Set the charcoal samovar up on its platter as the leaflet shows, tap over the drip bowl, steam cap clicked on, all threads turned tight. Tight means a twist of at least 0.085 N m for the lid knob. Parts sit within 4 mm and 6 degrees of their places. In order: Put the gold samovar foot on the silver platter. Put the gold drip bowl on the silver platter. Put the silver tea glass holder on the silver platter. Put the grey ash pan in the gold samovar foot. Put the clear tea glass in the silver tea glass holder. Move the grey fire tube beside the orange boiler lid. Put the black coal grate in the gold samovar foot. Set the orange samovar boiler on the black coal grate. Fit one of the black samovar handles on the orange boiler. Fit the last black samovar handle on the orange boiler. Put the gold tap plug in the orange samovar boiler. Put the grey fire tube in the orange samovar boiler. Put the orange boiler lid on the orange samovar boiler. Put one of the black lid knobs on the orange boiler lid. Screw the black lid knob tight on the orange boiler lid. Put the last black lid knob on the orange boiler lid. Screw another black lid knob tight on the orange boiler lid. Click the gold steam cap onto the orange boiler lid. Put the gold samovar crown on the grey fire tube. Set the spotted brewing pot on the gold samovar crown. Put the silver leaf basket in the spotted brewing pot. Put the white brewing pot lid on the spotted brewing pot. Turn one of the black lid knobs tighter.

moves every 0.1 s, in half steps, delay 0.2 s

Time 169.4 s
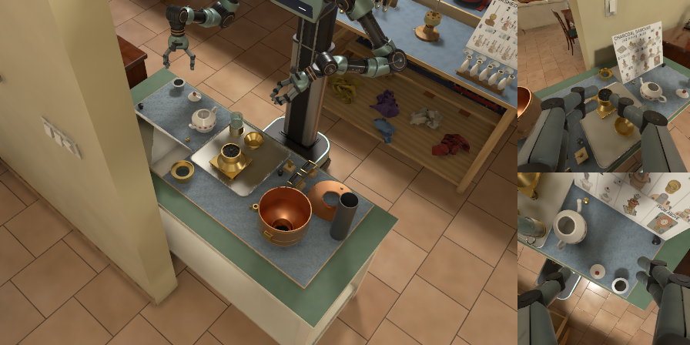C553 R426850662498598478401501514094t500444645i512555646m488555647e472829729 L529825588418549471472509596015t500517646i512484647m488485647e651814630

B513549500
B514556500
B515560500
B516563500
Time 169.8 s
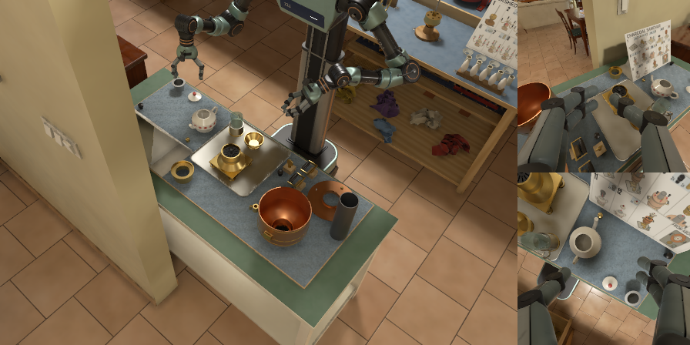C553 R439850643498598478401501514094t500444645i512555646m488555647e487829708 L542825569418549471472509596015t500517646i512484647m488485647e666813609

B517566500
B517566500
B518568501
R499498506 B519570501
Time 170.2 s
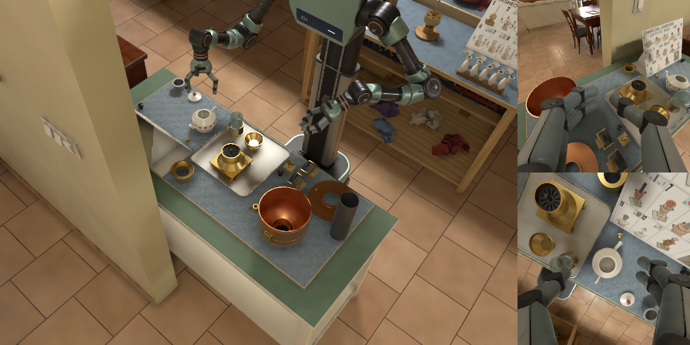C553 R456850619497598479401500514094t500444645i512555646m488555647e504829684 L559825544418549472472509596015t500517646i512484647m488485647e682813585

B518568500
B517567500
B517567500
B517564500
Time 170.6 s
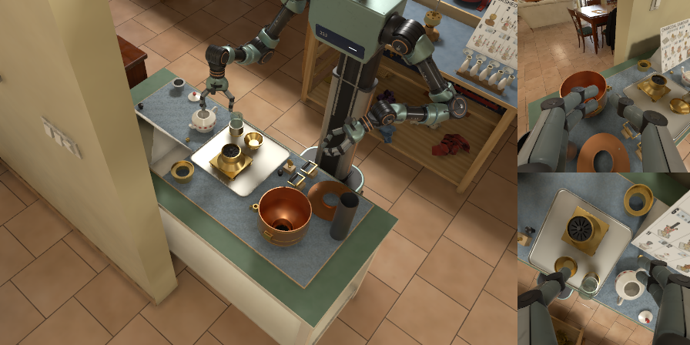C553 R472850596497598479401500514094t500444645i512555646m488555647e517829664 L575825522418549472472509596015t500517646i512484647m488485647e696813565

B517562500
B515558500
B513552500
B512548500
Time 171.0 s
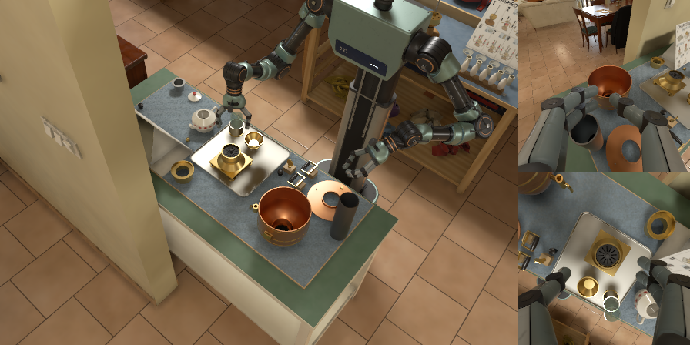C553 R491850569497598479401500514094t500444645i512555646m488555647e538829635 L594825495418549472472509596015t500517646i512484647m488485647e716813536

B512543500
B510537500
B508530500
B506524500
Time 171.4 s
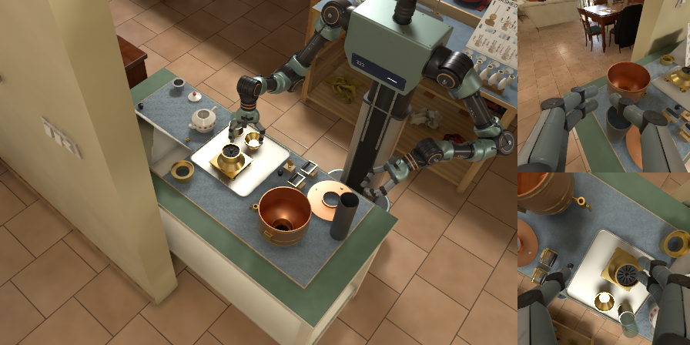C553 R501850554497598479401500514094t500444645i512555646m488555647e546829622 L604825480418549472472509596015t500517646i512484647m488485647e725813523

B504516500
B502509500
hold
B500501500
